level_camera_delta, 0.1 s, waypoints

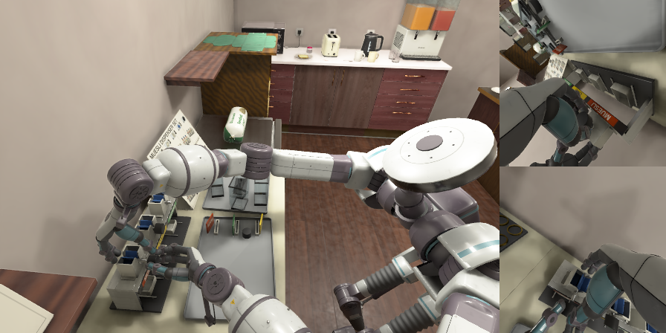R -328 673 500, 29 96 -2, -96 29 5, 100, tips 22 -3 153, 34 118 155, 9 118 154. L -265 706 495, -99 1 10, -10 -35 -93, 25, tips 22 -34 153, 34 -81 155, 8 -79 154. Base. Camera 867, 0 59 81, 100 -1 0

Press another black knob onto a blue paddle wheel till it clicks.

R507500501500500500499t500500500i500498500m500500500 L489499501500501499485t503472491i498517495m500513495 B500500500
